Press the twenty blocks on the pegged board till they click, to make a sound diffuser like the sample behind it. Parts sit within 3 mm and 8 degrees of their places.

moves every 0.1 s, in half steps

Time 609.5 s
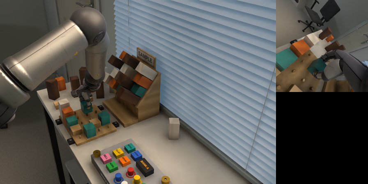C531 R446652475500600500446500584031t513517604i520561605m506561605r492536547e468551410

R499504498
hold
hold
R500500500
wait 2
R498504501
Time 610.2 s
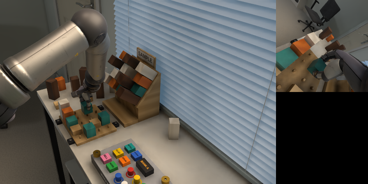C531 R446653475501600501447500585031t513517604i520561605m506561605r492536547e468552409

R497508503
R498510501
R497510500
R499508498
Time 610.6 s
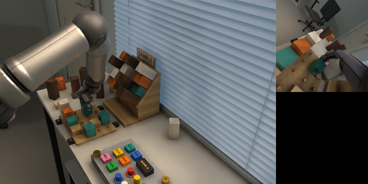C531 R446654475501600501447500585031t513517604i520561605m506561605r492536547e469554410

R497506500
R498506501
R498508501
hold
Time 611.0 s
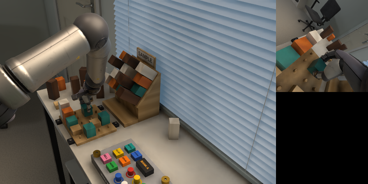C531 R446656475501600501447500585031t513517604i520561605m506561605r492536547e469555410

hold
hold
R499504498t501519495i499490498m499491497
R499510498t503530490i499485496m499485495r500500501
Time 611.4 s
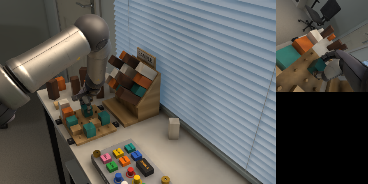C531 R446656475501600501446500584031t513517604i520561605m505561605r492536547e469556410

R500516500t503535486i498482495m499483493
R498520501t504536485i498481494m499482493r500501500
R498520501
R498524501
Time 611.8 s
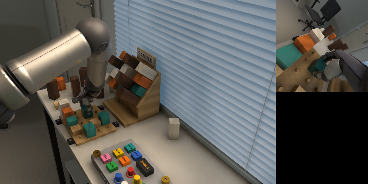C531 R446659475501600501446499584029t513518604i520560605m504560605r492536547e470558411

R500524500
R500520500
R500508500
R500496500
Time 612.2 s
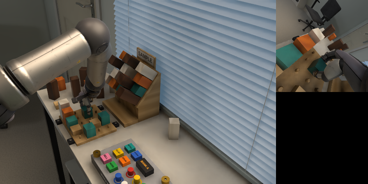C531 R446658475501600501446500584030t513517604i520560605m504559604r492536547e470558411

R500494500
R500494500
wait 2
R500498500t502528491i499486496m501487495
Rt501510498i500495499m500495499
R500500500t500499500i500501500m500501500
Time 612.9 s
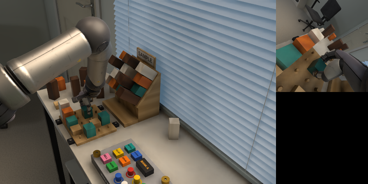C531 R446658475501600501446500584030t513517604i520560605m505560605r492536547e470557411

R500496500t500498500i500502500m499502500
R500484500t500497500i500503500m499503500
R497466500t500497500i500504500m499504500
R490444503t500494500i500506500m500506500r500499504e475448497
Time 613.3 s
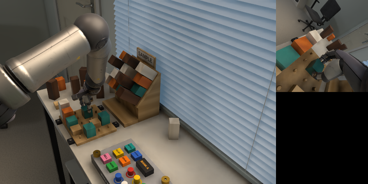C531 R446654475501600501447500585039t513513604i520564605m503564605r492536547e469555410

R484432505t500497500i500504500m501504500r500497505
R485446504500498500500i500502500r500498505e479458493
R491472502t500501500m501500500r500499504e501486489
Rm501500500r500500504e516508487
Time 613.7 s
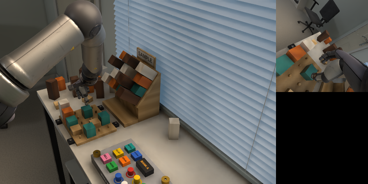C531 R444646476501600501446500584044t513511604i520567605m504567605r492534552e466547409

Re520514487
Re520516487
Re518516488
Re518516488
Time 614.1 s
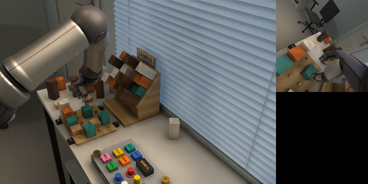C531 R444646476501600501446500584043t513511604i520567605m505567605r492534555e469550407

Re518518488
Re520520487
Re519520485
Re520524484
